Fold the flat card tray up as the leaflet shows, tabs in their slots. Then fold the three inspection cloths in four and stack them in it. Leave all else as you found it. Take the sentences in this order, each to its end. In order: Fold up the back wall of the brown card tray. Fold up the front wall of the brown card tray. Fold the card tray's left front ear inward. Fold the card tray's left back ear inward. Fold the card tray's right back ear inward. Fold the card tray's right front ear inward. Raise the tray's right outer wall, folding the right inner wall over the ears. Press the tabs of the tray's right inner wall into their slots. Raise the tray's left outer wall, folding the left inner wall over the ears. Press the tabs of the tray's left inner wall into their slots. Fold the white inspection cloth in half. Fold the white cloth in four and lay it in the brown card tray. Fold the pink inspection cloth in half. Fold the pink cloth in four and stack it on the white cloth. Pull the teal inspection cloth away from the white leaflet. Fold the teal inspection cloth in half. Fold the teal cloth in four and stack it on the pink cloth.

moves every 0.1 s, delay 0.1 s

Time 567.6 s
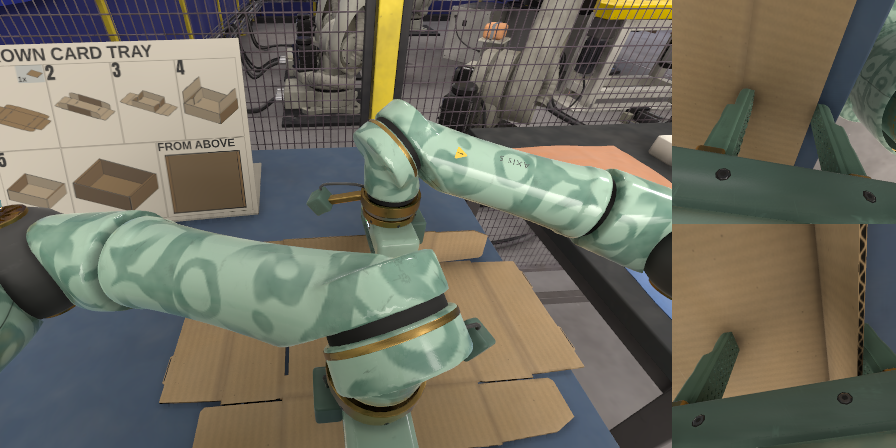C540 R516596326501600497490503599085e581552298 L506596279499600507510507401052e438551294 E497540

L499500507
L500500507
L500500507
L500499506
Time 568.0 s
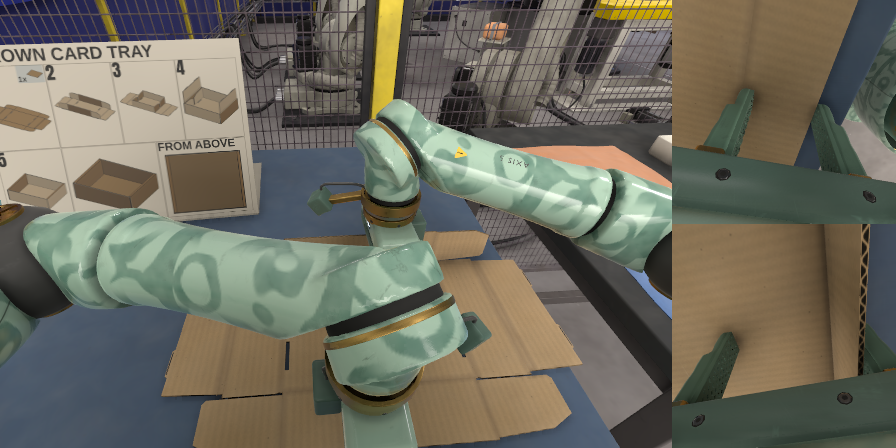C540 R517596326501600497490504599085e581552298 L506596280499600507510507401052e438550294 E497540

L500497505
L500495504
L500492504
L500490505
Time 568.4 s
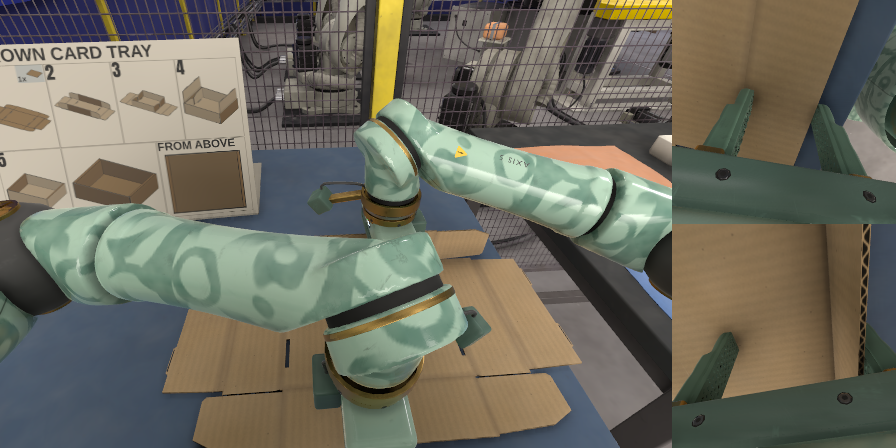C540 R517596326501600497490503599086e581552297 L506595281499600507510507401052e437550294 E497540

L500490505
L500489506
L500489507
L500489508
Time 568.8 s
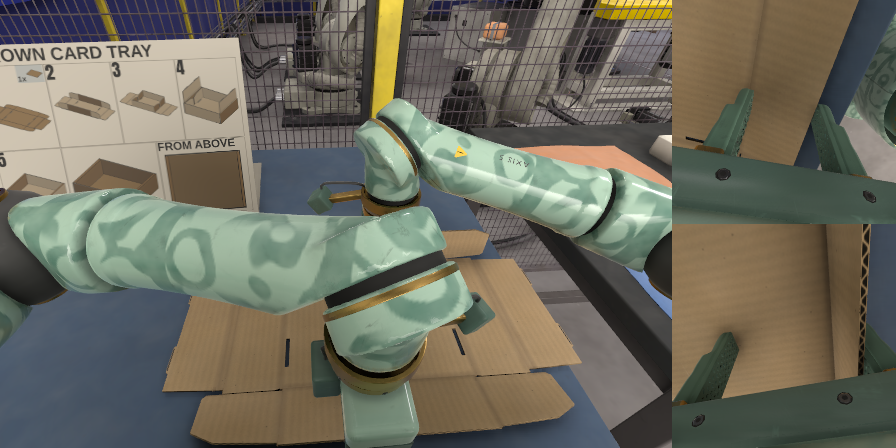C540 R517596326501600497490503599086e581552297 L506591282499600507509507401052e437547294 E497540

L500489509
L500489510e498496500
L499491510
L499494506
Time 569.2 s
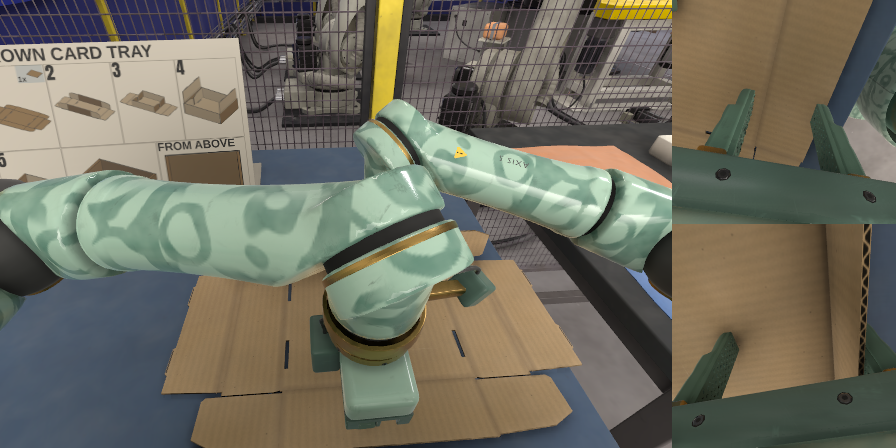C540 R516596326501600496490504599085e581552297 L506587285499600507510507401050e437544294 E497540

L500496503
hold
L500499500
hold
L500500498
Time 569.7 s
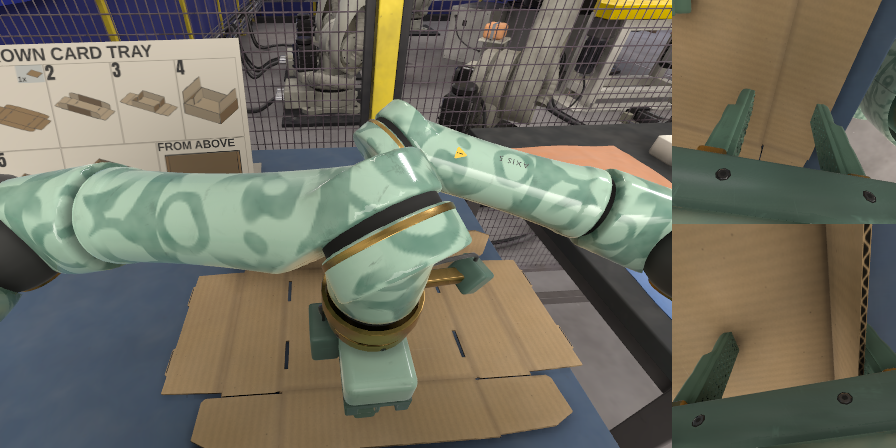C540 R516596325501600496490504599085e581552297 L506586286499600508510508401050e436543294 E497540

L499502491
L499504485501500500500
L499505482502500500500
L499506482502500500500
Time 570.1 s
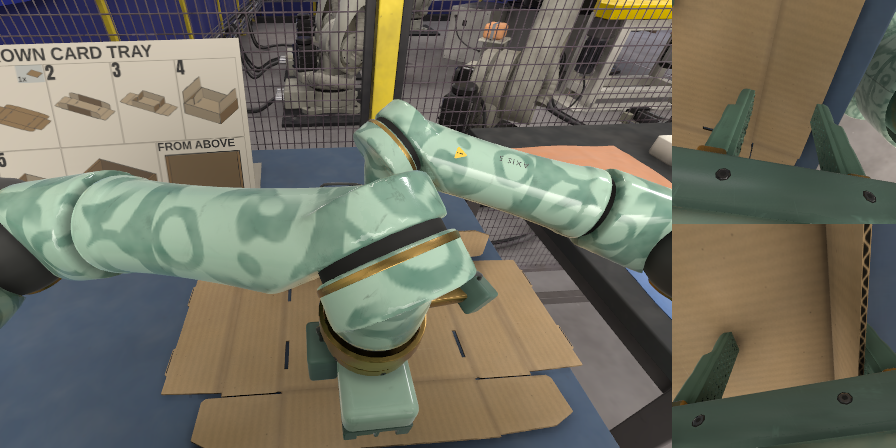C540 R517596325501600496490504599085e581552297 L505587282499600509510509401050e437544294 E497540

L499509487
L498512494501500501500
L497513496
L498512496501500500500
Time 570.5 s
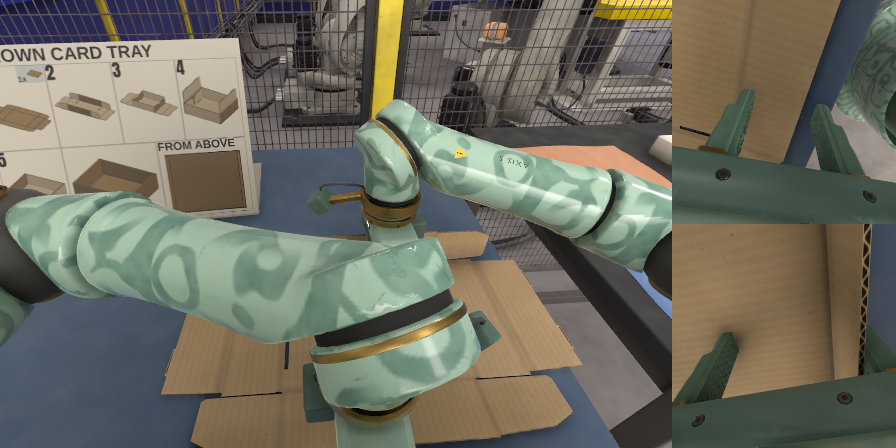C540 R516596325501600496490504599085e581552297 L504592278499599511510511401050e438546294 E497540

L499509499
L499506502
L499504504
L499501506
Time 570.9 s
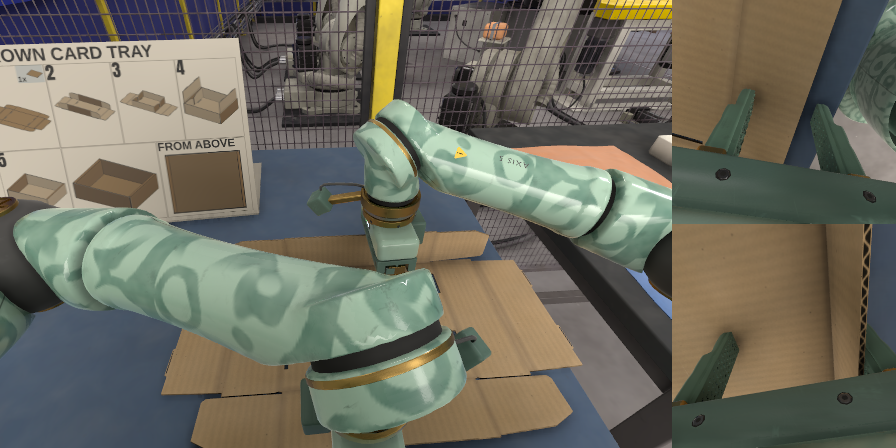C540 R516596325501600496490504599085e581552297 L504596278499599512510512401050e437549294 E497540

L499500506
L499499506
L500498505
L500496504
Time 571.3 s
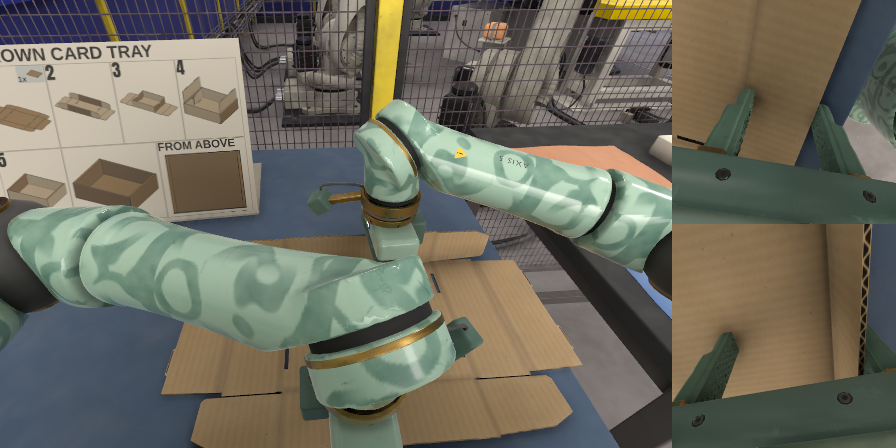C540 R517596326501600496490504599085e581552297 L503596280499599512510512401052e436549294 E497540

L500493504503499500500
L500491505505499500500
L500489506506500500500
L500487506507500501500
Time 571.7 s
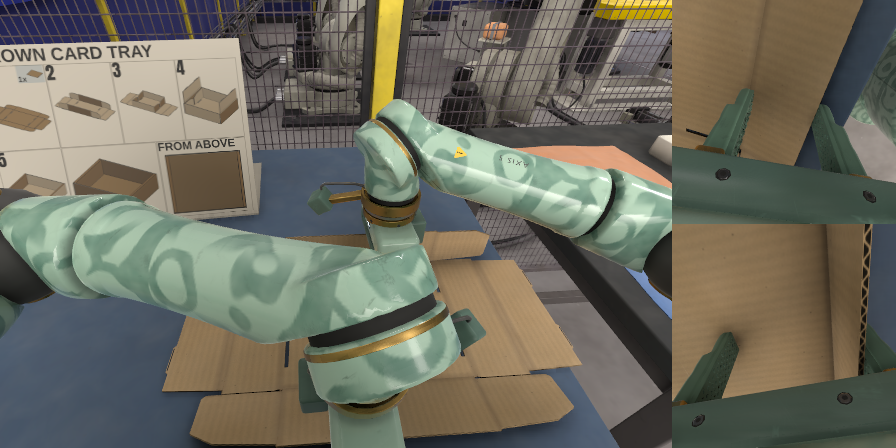C540 R517596326501600497490503599086e581552298 L503593281498599515510515402052e436546294 E497540

L500486507508499501500
L500487508508499500500
L500487510508500500500
L500487511508500500500e501479499
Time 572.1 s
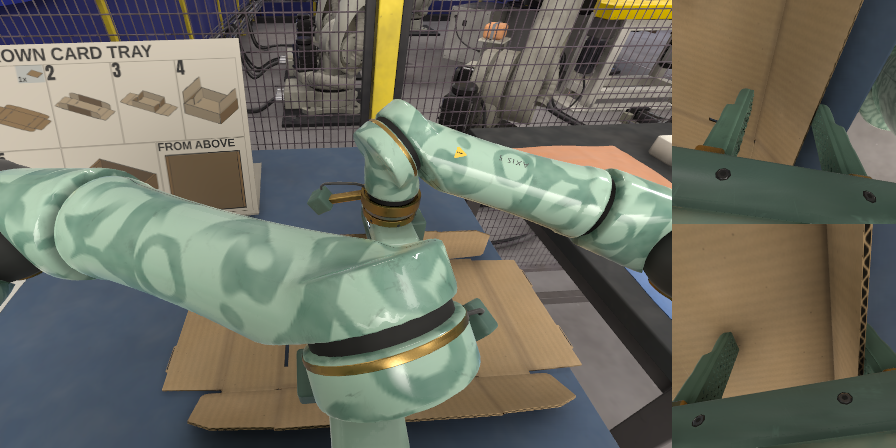C540 R517596326501600497490503599086e581552298 L503588284497597525510525404052e437540294 E497540

L499489512508499500500
L499491513506499500500
L499495515504500500500
L498498517
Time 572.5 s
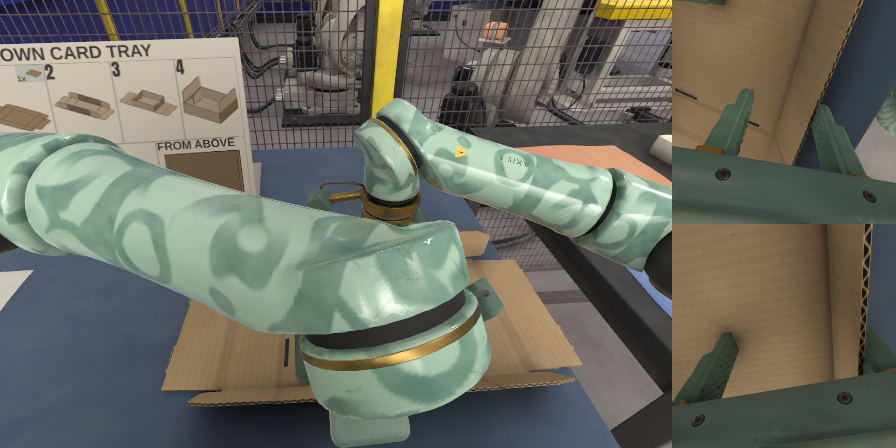C540 R517595326501600497490503599086e581552297 L503583288497595532510533406052e437533294 E497540

L497499518
L497498518
L496500518
L495503518
